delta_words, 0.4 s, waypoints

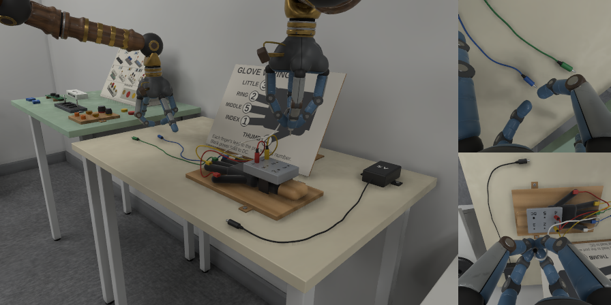R 142 189 772, -4 100 0, 8 0 100, 5, tips 0 -12 178, 13 1 179, -1 13 179, -12 0 179. L -265 326 1251, 1 100 0, -82 1 -57, 22, tips 0 20 163, 146 0 158, 0 -21 163, -146 0 157. Base. Camera 373, 0 33 94, 100 0 0

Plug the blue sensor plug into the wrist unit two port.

R left 2 down 40 away 2 ccw 2 tipright 2 close 5t500519488i471499480m501472481r527500481 L tipaway 0 close 1t500500500i500500500m500500500r500500500 B500500500
